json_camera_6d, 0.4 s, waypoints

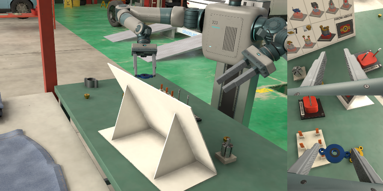R 7 -108 1452, 3 91 -41, -100 -1 -10, 79. L 281 -40 1037, -81 56 17, -21 -55 81, 44. Camera 564, 5 -92 -39
{"right": {"position": [0.007, -0.108, 1.452], "rotation": [0.089, -0.415, -0.905, -0.995, -0.007, -0.095], "gripper": 0.079}, "left": {"position": [0.281, -0.040, 1.037], "rotation": [-0.551, -0.617, -0.563, -0.212, -0.549, 0.809], "gripper": 0.044}}

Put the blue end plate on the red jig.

{"right": {"position": [0.069, -0.084, 1.303], "rotation": [-0.257, -0.459, -0.850, -0.899, -0.210, 0.385], "gripper": 0.064}, "left": {"position": [0.279, 0.086, 0.947], "rotation": [-0.475, -0.522, -0.709, -0.641, -0.346, 0.685], "gripper": 0.044}}
